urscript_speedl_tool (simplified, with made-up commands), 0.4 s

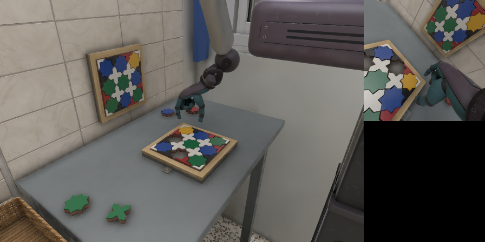R 25 384 761, 0 100 -1, -95 0 32, 41, tips 15 8 125, 15 85 126, 6 43 74, -10 40 66, -21 39 59. Base. Camera 449, 0 47 89, 100 1 0

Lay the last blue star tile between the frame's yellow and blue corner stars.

speedl(in_tool([-0.140, 0.164, 0.002, 0.01, 0.00, 0.26]), a=5)
rq_move(145)
set_thumb([0.000, 0.000, 0.000])
set_index([0.000, 0.000, 0.000])
set_middle([0.000, 0.000, 0.000])
set_ring([0.000, 0.000, 0.000])
set_little([0.000, 0.000, 0.000])
set_base([0.000, 0.000, 0.000])
